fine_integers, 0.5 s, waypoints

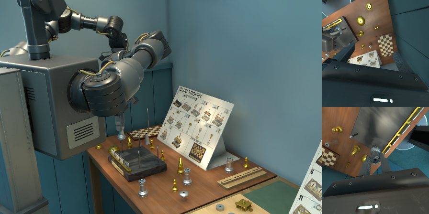R 435 71 161, 0 0 -100, -92 -40 0, 26. L 591 200 311, 0 0 -100, 84 54 0, 110. Base. Camera -524 -929 674, 75 60 -30, 61 -79 -4
43525,7103,16121,-26283,17193,89,2633,59063,19959,31123,15056,27549,5,11000,0,0,0

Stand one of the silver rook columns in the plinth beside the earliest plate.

43545,7130,13973,-26317,17090,-54,35,59036,19983,31102,15075,27569,-62,11000,3,0,-2
